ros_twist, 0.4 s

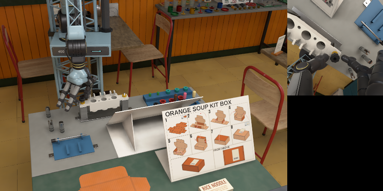R 533 82 930, 1 0 -100, 76 -65 1, 38, tips 0 -32 176, 30 124 157, 0 29 178, -30 122 159. Base. Camera 1815 248 1786, -83 10 -55, 9 99 3

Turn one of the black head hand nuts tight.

twist: {linear: {x: 0.001, y: -0.001, z: 0.000}, angular: {x: -0.01, y: 0.01, z: 1.92}}
gripper: {position: 0.038}
thumb: {thumb_x: 0.000, thumb_y: 0.000, thumb_z: 0.000}
index: {index_x: 0.000, index_y: 0.000, index_z: 0.000}
middle: {middle_x: 0.000, middle_y: 0.000, middle_z: 0.000}
ring: {ring_x: 0.000, ring_y: 0.002, ring_z: -0.002}
cmd_vel: {linear: {x: 0.000, y: 0.000}, angular: {z: 0.000}}
